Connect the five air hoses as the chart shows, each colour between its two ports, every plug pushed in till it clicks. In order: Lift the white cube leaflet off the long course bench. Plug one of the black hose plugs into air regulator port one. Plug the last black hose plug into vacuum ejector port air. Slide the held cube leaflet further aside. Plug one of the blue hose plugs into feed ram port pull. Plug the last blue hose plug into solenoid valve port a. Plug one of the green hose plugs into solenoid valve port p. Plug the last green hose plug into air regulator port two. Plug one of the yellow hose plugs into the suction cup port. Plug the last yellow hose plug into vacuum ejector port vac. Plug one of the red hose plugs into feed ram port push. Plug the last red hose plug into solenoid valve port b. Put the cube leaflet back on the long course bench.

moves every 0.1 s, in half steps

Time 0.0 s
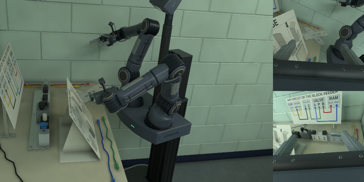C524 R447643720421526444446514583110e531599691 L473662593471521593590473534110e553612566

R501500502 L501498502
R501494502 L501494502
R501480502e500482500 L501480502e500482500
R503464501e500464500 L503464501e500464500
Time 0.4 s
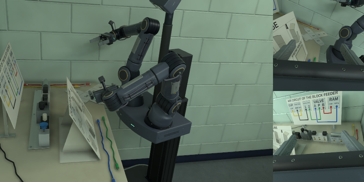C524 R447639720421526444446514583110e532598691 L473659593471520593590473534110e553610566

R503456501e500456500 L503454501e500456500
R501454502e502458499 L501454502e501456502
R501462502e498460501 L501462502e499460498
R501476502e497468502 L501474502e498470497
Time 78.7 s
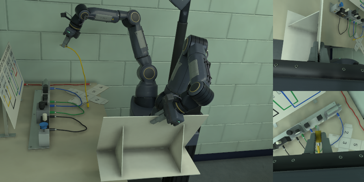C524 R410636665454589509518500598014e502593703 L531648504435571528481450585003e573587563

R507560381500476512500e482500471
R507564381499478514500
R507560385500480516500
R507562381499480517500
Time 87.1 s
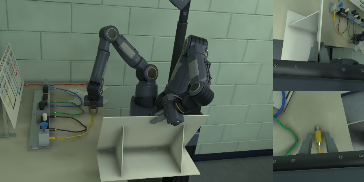C524 R458732660497590544600500508031e473610670 L531648504435571528482450585003e573587563

hold
hold
R501498502500500500469
hold
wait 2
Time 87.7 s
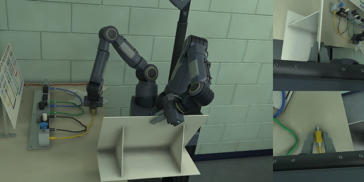C524 R457732660497590544600500508017e473611670 L531648504435571528481450585003e573587563

hold
R502500503
hold
hold
R494472490500494500500
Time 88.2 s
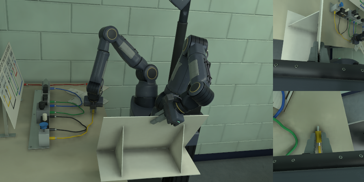C524 R457732660497590544600500508013e473611670 L531648504435571528481450585003e573587563

R484446474500484500500
R473440456500462500500
R464448440500440500500
R456462428498430501500
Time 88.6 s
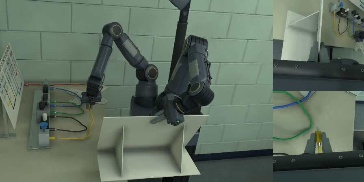C524 R450720649482590540591499542013e478606670 L531648504435571528481450585003e573587563

R453474423498426501500
R452484421500428500500
R453490419498428501500
R453496416498426501500
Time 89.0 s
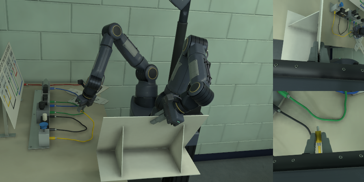C524 R440717630464590524555500584013e478606668 L530648504435571528481450585003e573587563

R453498416498426501500
R455502419498428501500
R455506419498426501500
R456524428498428501500
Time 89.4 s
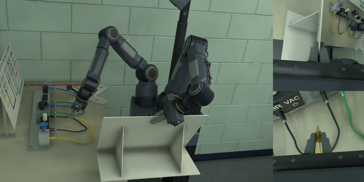C524 R429718612456590501502499600013e473611666 L531648504435571528482450585003e573587563

R456538443498436501500
R455534464498458501500
R456524482498480501500
R474510495
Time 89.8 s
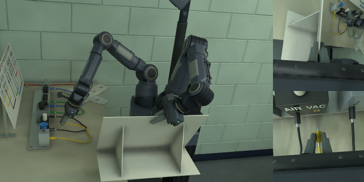C524 R420725605457590490475500597013e466620666 L530648504435571528481450585003e573587563

hold
hold
hold
R499500503
hold
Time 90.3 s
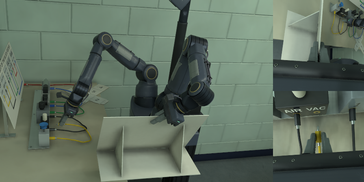C524 R419725605457590489476500597013e466621666 L531648504435571528481450585003e573587563

hold
hold
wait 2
R487498498
R471500494
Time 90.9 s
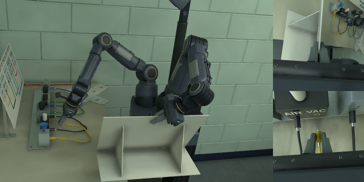C524 R417725604457590489476500597013e465621666 L531648504435571528482450585003e573587563

R468500494499500498500
R475498497
R480498498
R484498496
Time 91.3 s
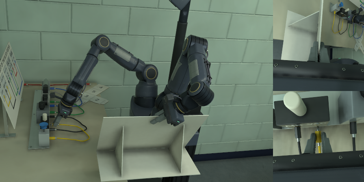C524 R411725603458590489476500597013e463625666 L531648504435571528482450585003e573587563

R484498496
R482498497
R476498496
R475498497
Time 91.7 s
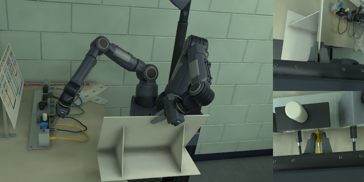C524 R409725602459591490476500597013e462627666 L531648504435571528482450585003e573587563

R476498496
R485498498
R496498500
R505498504
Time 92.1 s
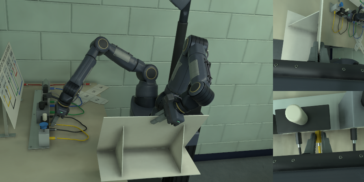C524 R408725602458590489476500597013e462628666 L531648504435571528481450585003e573587563

R507498503
R507498503
hold
hold
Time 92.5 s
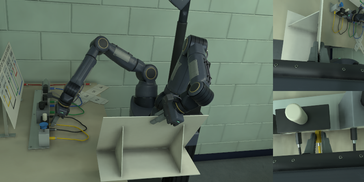C524 R408725602457590489476500597013e462627666 L530648504435571528481450585003e573587563

R507498503500500500513
hold
hold
hold
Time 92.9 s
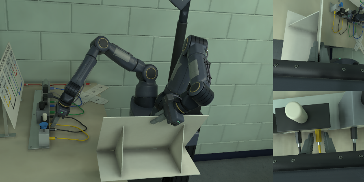C524 R409725602457590489476500597026e462627666 L531648504435571528482450585003e573587563

hold
hold
R502496503500500500525
R517472508
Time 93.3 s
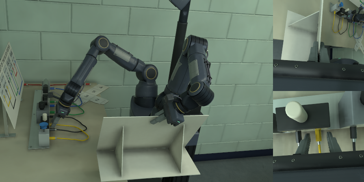C524 R410725602457590489476500597047e462626666 L530648504435571528481450585003e573587563

R534444521500506500500
R541432555498526501500
R541436590498548501500
R528460619500560500500
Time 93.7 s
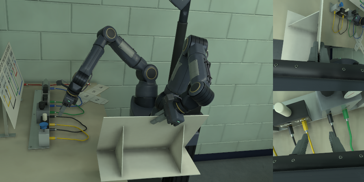C524 R418711616455589499500501600051e471613672 L531648504435571528482450585003e573587563

R516484633502564499500
R509496645502568499500
R509500645501568502500
R510502644503566501500
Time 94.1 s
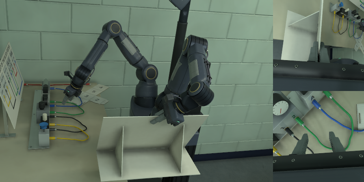C524 R420710647460589521548501588051e477606681 L530648504435571528482450585003e573587563

R511502641502566499500
R511502641500566500500
R512502638503564501500
R514502642503566501500
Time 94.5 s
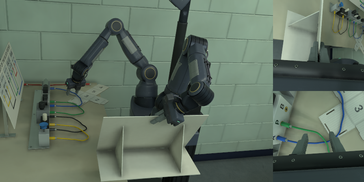C524 R422711677475589539584500553051e479604689 L531648504435571528482450585003e573587563

R514500642503568501500
R512500635502566499500
R512500635502564499500
R513502633503564501500
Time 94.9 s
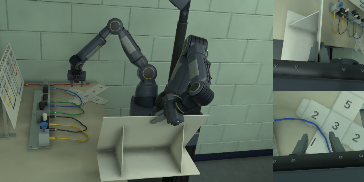C524 R424711708498588547600500506051e480605697 L530648504435571528482450585003e573587563

R516502633503566501500
R515502629502564499500
R516504633502566499500
R513512625502564499500
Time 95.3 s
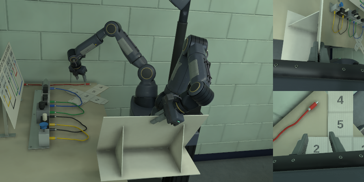C524 R427712736521588543590499457051e477611706 L530648504435571528482450585003e573587563

R513520617502558499500
R509530595501544502500
R507532569501528502500
R505520535
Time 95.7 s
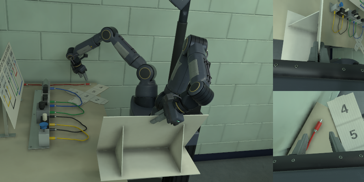C524 R429719755533588535573499432051e471622714 L530648504435571528482450585003e573587563

R504506510500502500500
hold
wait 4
R502498499
hold
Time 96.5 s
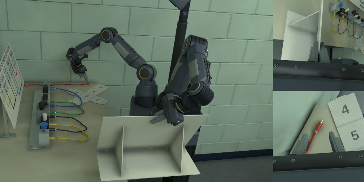C524 R429719755533588535574499432051e471623715 L530648504435571528481450585003e573587563

hold
hold
R511516510500502500491
R520536518
R525546522500504500500
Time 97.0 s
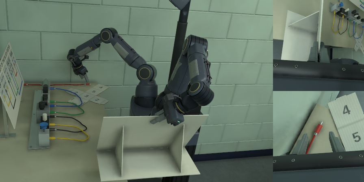C524 R431723756534588535573499432044e471625716 L530648504435571528482450585003e573587563

R522546521
R517540516501502502500
R511530510
R507516503500500500500
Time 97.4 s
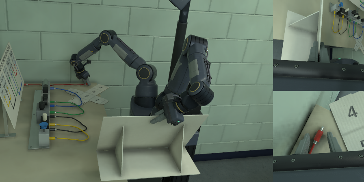C524 R434732760534588535572500430042e469629718 L530648504435571528481450585003e573587563

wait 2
R502498499500500500460
R502498499500500500460
R500498500500500500460
hold
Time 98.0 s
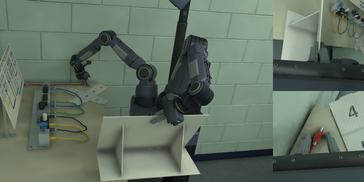C524 R434732760534587535572500430030e469629718 L530648504435571528481450585003e573587563

R503500501500500500471
R503500501
hold
hold
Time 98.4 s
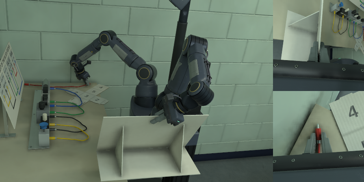C524 R434732760534587535572500430013e469629718 L530648504435571528481450585003e573587563

hold
hold
R506470499
R511436498
R514404496501498502500
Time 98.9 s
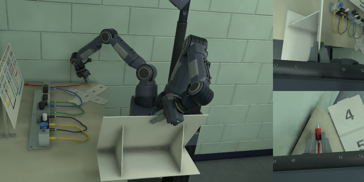C524 R435726760534587535572500430013e472625718 L530648504435571528481450585003e573587563

R517384494500496500500
R519372493501494497500
R516368492501494497500
R503372493502492499500
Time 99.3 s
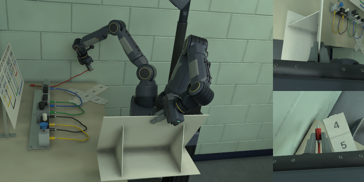C524 R439699758533587537575500433013e484609715 L531648504435571528481450585003e573587563

R488370496503490498500
R475372497506486494500
R464374499511482491500
R455376499516478488500
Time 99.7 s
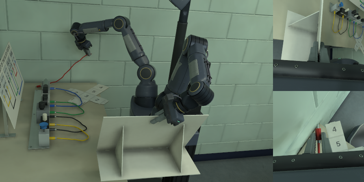C524 R433671757531584544581500442013e488603711 L530648504435571528481450585003e573587563

R446378500519472489500
R442378500523468488500
R442378500524466490500
R440378494523464491500
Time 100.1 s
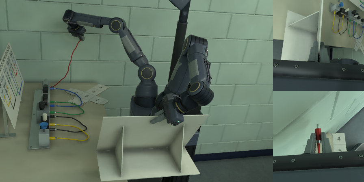C524 R421644757526573563593500462013e483605705 L530648504435571528481450585003e573587563

R441382484522464494500
R450392460517464497500
R464402433511464498500
R484424404503462501500
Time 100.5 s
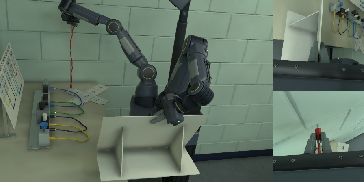C524 R410620748509565576599500488013e479605697 L530648504435571528481450585003e573587563

R500452385497462499500
R516478376495460499500
R524498375493458500500
R530506372490456499500
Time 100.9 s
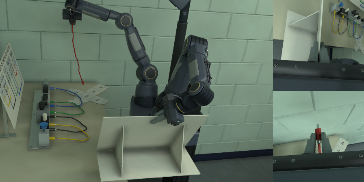C524 R412614721486567573598500519013e495594694 L531648504435571528481450585003e573587563

R532510373486456497500
R531512371485456495500
R531512371487458494500
R534512367488460491500
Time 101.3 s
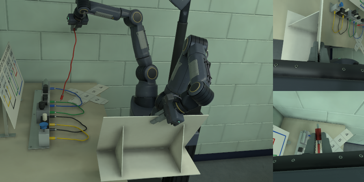C524 R419616692465573559586500551013e506589696 L530648504435571528481450585003e573587563

R534512371488462491500
R535514373489466493500
R535520373490470492500
R525542387492476491500
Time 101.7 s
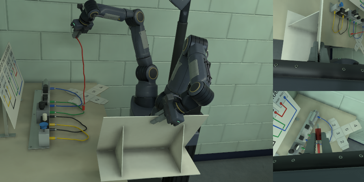C524 R427619664457579543570500571013e507588692 L531648504435571528481450585003e573587563

R510568409492480491500e486502473
R487592468493486493500
R468604524493488493500
R457602564491492494500
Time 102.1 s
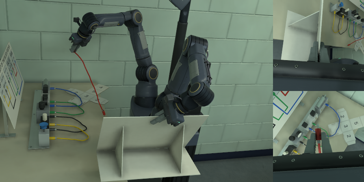C524 R425638654457583534561499579013e504589691 L531648503435571528482450585003e573587563

R453598580491494494500
R455592584493494493500
R455592584496494493500
R455590584496494493500
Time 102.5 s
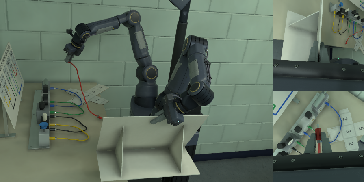C524 R414659671460587528557500582013e502591697 L531648504435571528482450585003e573587563

R455592584494494494500
R457594583495492496500
R460594581498492497500
R468600578499488498500
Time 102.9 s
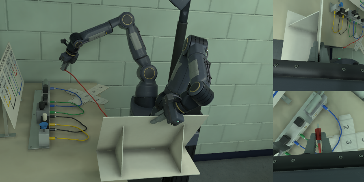C524 R404680688463590523552499585013e494596700 L530648504435571528482450585003e573587563

R475604574498480501500
R491604562499462503500
R504598545501442506500
R512592530501432506500
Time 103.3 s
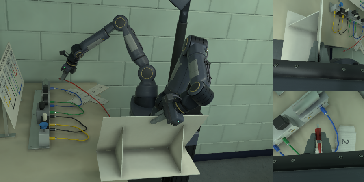C524 R401703701457589512526500596013e487603708 L530648504435571528482450585003e573587563

R513582518501432506500
R505586511500436504500
R490584504499448505500
R473558498498470504500
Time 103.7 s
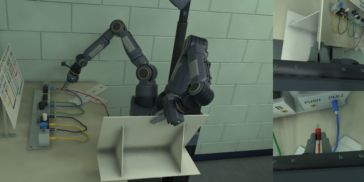C524 R402722703453588491481500598013e483616724 L531648504435571528482450585003e573587563

R464528491499488503500
R477506493
hold
hold
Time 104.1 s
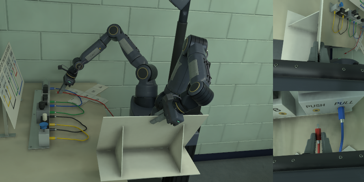C524 R396726702453587488476500597013e480622726 L530648504435571528482450585003e573587563

hold
hold
hold
hold
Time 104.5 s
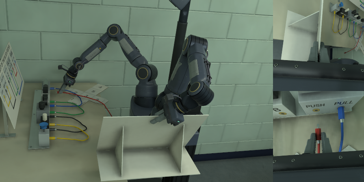C524 R397725702452587488476500597013e480621726 L530648504435571528481450585003e573587563

hold
hold
hold
hold
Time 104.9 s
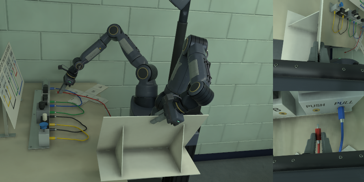C524 R397725702452587488476500597013e480621726 L530648504435571528481450585003e573587563

hold
hold
hold
hold
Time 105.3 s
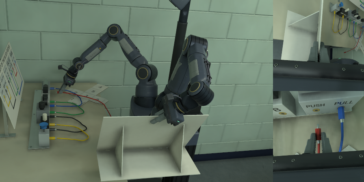C524 R397725702452587488476500597013e480621726 L530648504435571528481450585003e573587563

hold
hold
hold
hold
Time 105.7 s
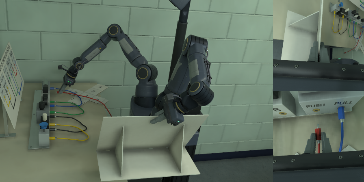C524 R397725702452587488476500597013e480621726 L530648504435571528481450585003e573587563

hold
hold
hold
hold
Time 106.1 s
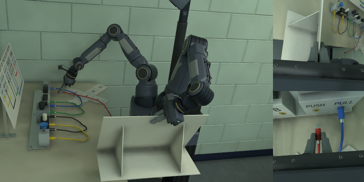C524 R397725702452587488476500597013e480621726 L530648504435571528481450585003e573587563

hold
hold
hold
hold
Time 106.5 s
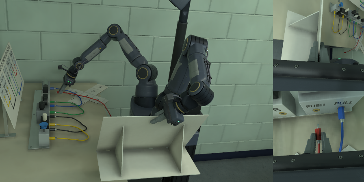C524 R397725702452587488476500597013e480621726 L530648504435571528481450585003e573587563

hold
hold
hold
hold
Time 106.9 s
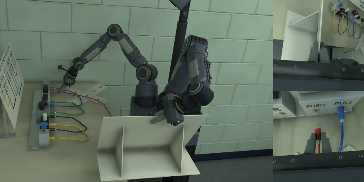C524 R397725702452587488476500597013e480621726 L530648504435571528481450585003e573587563

hold
hold
hold
hold
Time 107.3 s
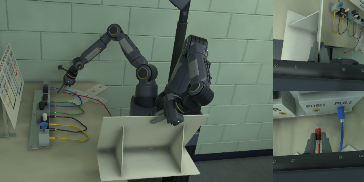C524 R397725702452587488476500597013e480621726 L530648504435571528481450585003e573587563

hold
hold
hold
hold
